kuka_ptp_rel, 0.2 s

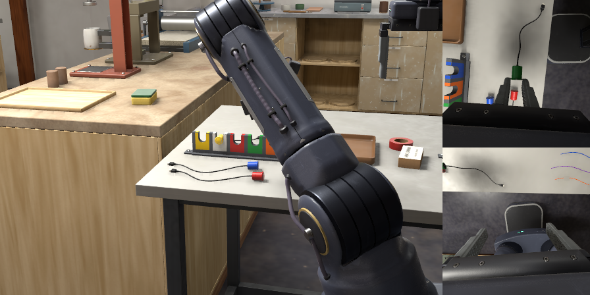R joints -58 33 -12 65 -7 97 47, 370 73 285, 0 0 -100, 0 -100 0, 110. L joints 29 35 24 69 -14 80 -103, 531 328 98, -1 -34 -94, -100 9 -2, 21. Torso joints 448. Camera -655 262 476, 94 15 -31, 15 -99 -1

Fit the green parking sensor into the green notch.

L: PTP_REL {A1 -1.32, A2 -3.87, A3 -0.90, A4 0.76, A5 0.99, A6 -0.83, A7 7.18}
L: GRIP(0.0)
